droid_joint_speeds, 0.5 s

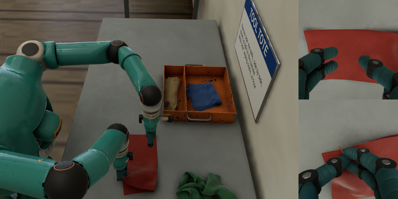R joints 123 53 -110 115 101 -60 -10, 417 -103 57, -1 -1 -100, -1 100 -1, 0, tips 0 -6 145, 12 2 146, -12 3 146. L joints 102 35 -68 82 -92 94 -21, 521 18 112, 0 -1 -100, 0 -100 1, 30, tips 0 24 145, 12 -23 147, -12 -23 146. Torso joints 439. Base. Camera 535 -664 1022, -2 70 -71, 100 3 0

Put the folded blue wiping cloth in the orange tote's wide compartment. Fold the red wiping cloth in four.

[0.05, 0.01, 0.07, -0.14, 0.14, -0.11, -0.16, 1.00, 0.000, 0.000, 0.000, 0.000, 0.000, 0.000, 0.000, 0.000, 0.000, 0.00, 0.00, 0.00, 0.00, 0.00, 0.00, 0.00, 0.76, 0.000, 0.000, 0.000, 0.000, 0.000, 0.000, 0.000, 0.000, 0.000, 0.000, 0.000, 0.000, 0.000]
